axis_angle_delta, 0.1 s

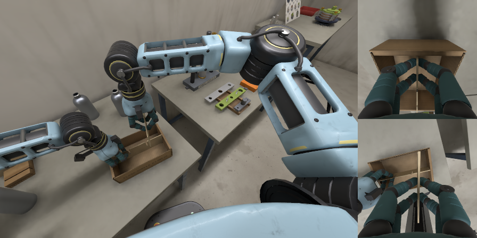R 415 15 204, 0 0 -100, 1 -100 0, 0, tips 18 -5 131, 19 9 131, -19 8 130, -19 -5 131. L 387 140 72, 3 -15 -99, 98 22 0, 0, tips 19 6 130, 19 -7 130, -19 -7 130, -19 7 130. Base. Camera 125 -21 573, 59 -18 -79, -28 -96 0

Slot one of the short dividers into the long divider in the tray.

right position: -0.3 1.7 -5.1; rotation: 0.84 -0.52 0.15 0.2; thumb: 0.0 1.4 -0.7; index: 0.0 -2.3 -1.3; middle: 0.0 -2.2 -1.2; ring: 0.0 2.2 -1.3
left position: 0.0 0.1 -1.9; rotation: -0.18 -0.55 0.81 0.1; thumb: 0.0 -1.3 -0.6; index: 0.0 2.3 -1.4; middle: 0.0 2.2 -1.3; ring: 0.0 -2.1 -1.2
base: 0.0 0.0 0.0
